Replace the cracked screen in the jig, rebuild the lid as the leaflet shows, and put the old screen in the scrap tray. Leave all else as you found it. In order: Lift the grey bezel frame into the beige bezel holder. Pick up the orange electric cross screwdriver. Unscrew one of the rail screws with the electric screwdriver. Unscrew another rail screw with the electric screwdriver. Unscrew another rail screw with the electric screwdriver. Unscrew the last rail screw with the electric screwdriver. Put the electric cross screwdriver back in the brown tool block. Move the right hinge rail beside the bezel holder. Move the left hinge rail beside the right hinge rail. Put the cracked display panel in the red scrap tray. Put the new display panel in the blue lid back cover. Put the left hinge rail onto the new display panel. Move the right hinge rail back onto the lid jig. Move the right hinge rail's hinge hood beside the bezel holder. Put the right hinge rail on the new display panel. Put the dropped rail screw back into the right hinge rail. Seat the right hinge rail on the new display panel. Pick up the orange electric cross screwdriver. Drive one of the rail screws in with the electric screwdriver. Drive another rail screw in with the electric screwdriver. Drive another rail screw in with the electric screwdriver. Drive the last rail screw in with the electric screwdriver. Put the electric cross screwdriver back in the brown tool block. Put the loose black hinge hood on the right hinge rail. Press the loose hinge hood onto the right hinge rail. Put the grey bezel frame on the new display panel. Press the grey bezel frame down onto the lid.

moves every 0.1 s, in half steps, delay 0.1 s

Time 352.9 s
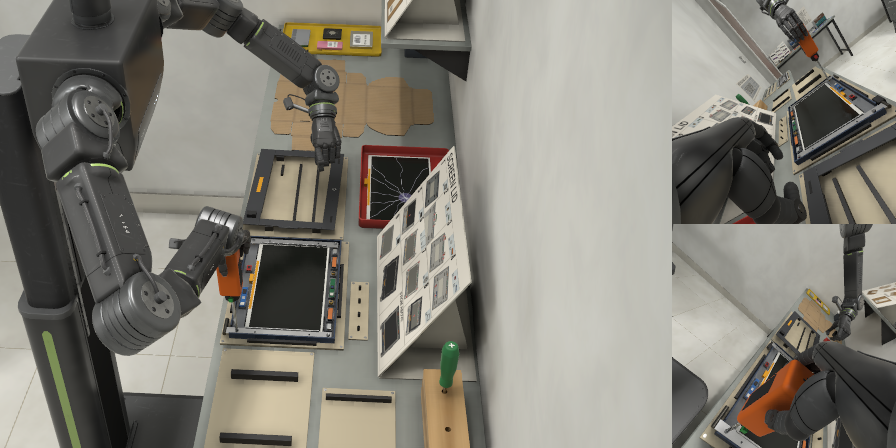C539 R452786566499600504505496600036t511520604i518570607m502569607r489570602l477568592e435724471 L495805669500597474486526596017t514481590i514439592m506464563r492466555l482467550e437724703

hold
hold
hold
hold
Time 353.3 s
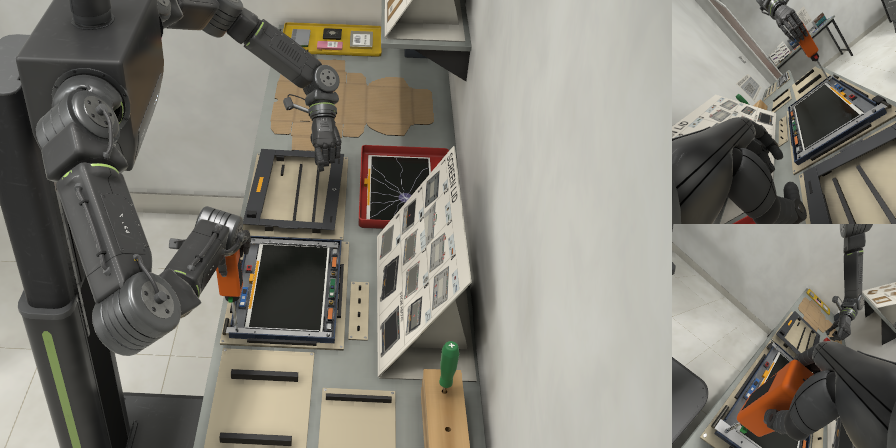C539 R452786566499600504505496600036t512520604i517570607m502569607r489569602l477568592e435724471 L495805669500597474486526596017t514481590i514439592m506464563r492466555l482467550e437724703

hold
hold
hold
Rt514532487i499494499m499479494r500492500
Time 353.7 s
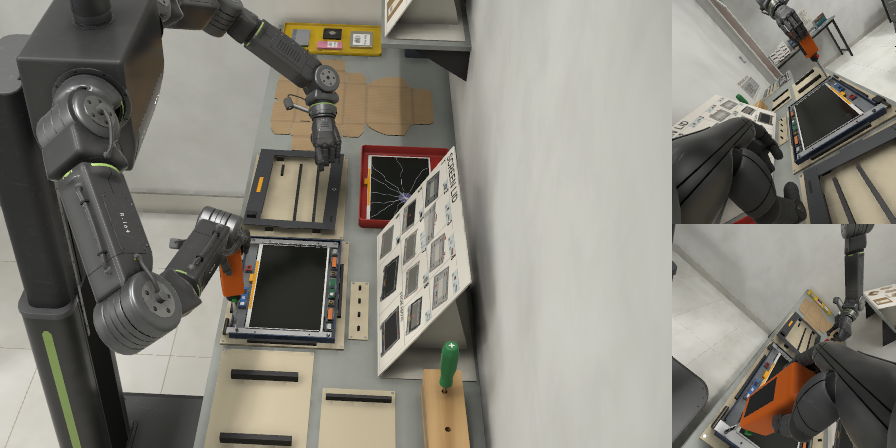C539 R452786566499600504504496600036t502521603i518567607m504570607r489573602l477568592e435725472 L495805669500597474486526596017t514481590i514439592m506464563r492466555l482467550e437724703

hold
Rt519532487i499496499m499478494r500492500
hold
Rt521533487
